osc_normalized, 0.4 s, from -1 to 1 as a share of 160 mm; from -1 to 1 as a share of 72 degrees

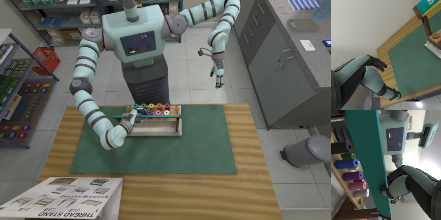R 496 -61 258, -10 69 -72, -90 25 36, 3, tips 13 32 104, 17 47 105, 3 48 105. L 396 341 268, 0 0 -100, -100 0 0, 68, tips 12 1 105, 18 -79 105, 3 -79 105. Base. Camera 841 -16 913, -47 8 -88, 26 97 -5

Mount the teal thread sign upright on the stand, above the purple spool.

[0.014, -0.002, -0.014, -0.007, -0.028, 0.001, 1.00, 0.000, 0.000, 0.000, 0.000, 0.000, 0.000, 0.000, 0.000, 0.000, 0.000, 0.000, 0.000, 0.000, 0.000, 0.000, -0.68, 0.000, 0.000, 0.000, 0.000, 0.000, 0.000, 0.000, 0.000, 0.000, 0.000, 0.000, 0.000]
